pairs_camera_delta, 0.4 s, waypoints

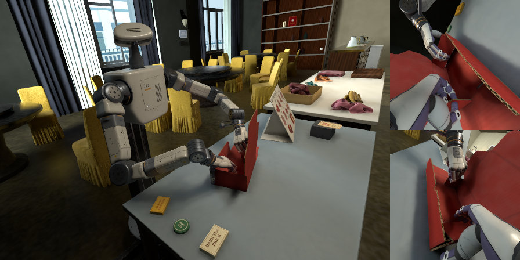R 122 209 891, 17 88 44, 86 -36 37, 83, tips 15 -2 124, 21 95 125, 4 96 125, -12 97 121, -27 95 107. L 266 126 1052, 46 88 15, 41 -36 84, 0, tips 16 -37 105, 19 -51 107, 7 -45 63, -10 -43 56, -22 -42 51. Base. Camera 597, -8 -91 -40

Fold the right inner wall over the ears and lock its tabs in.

R: position x=+5 y=+2 z=+0 rotation rx=-0.1 ry=+0.3 rz=+0.6 grip=-19 thumb thumb_x=+0 thumb_y=+12 thumb_z=+0 index index_x=+0 index_y=-13 index_z=+0 middle middle_x=+0 middle_y=-12 middle_z=+0 ring ring_x=+0 ring_y=-1 ring_z=+0 little little_x=+0 little_y=-12 little_z=+2 | L: position x=+2 y=+12 z=+9 rotation rx=+0.8 ry=-0.7 rz=+0.3 grip=+1 thumb thumb_x=+5 thumb_y=-21 thumb_z=-13 index index_x=+5 index_y=+20 index_z=-16 middle middle_x=+0 middle_y=+0 middle_z=+0 ring ring_x=+0 ring_y=+1 ring_z=+0 little little_x=+1 little_y=+1 little_z=+1 | base forward=+0 left=+0 turn_left=+0.0
